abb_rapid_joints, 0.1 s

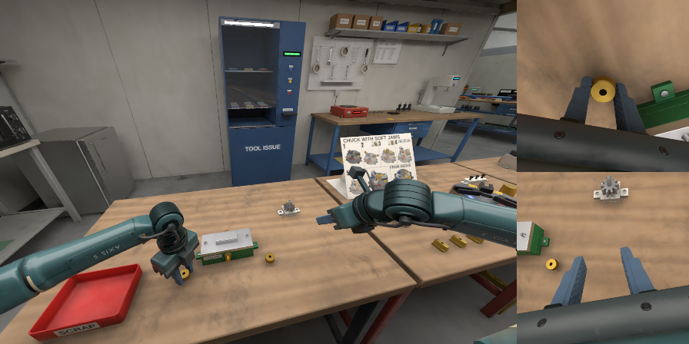R joints 68 85 -67 136 -119 59 45, 436 -286 170, 65 15 -74, 22 -98 0, 44. L joints 69 33 -80 97 -107 91 116, 457 125 17, -2 0 -100, 81 -59 -1, 28. Torso joints 349. Base. Camera 118 -19 506, 87 -18 -46, -21 -98 0
T_ROB_R: MoveAbsJ [68.2,85.2,-67.5,136.1,-119.1,59.5,45.5], vmax, fine, tool0;
T_ROB_R: g_MoveTo 43.6;
T_ROB_L: MoveAbsJ [68.9,33.1,-80.0,96.8,-106.9,90.6,116.0], vmax, fine, tool0;
T_ROB_L: g_MoveTo 28.4;
Set_torso [349.1];
Set_base [0.0,0.0,0.0];

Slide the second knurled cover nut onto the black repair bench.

T_ROB_R: MoveAbsJ [68.2,85.1,-67.5,136.1,-119.0,59.5,45.5], vmax, fine, tool0;
T_ROB_L: MoveAbsJ [68.8,33.1,-80.1,96.8,-106.9,90.5,116.0], vmax, fine, tool0;
T_ROB_L: g_MoveTo 44.4;
Set_base [-0.2,0.0,0.0];
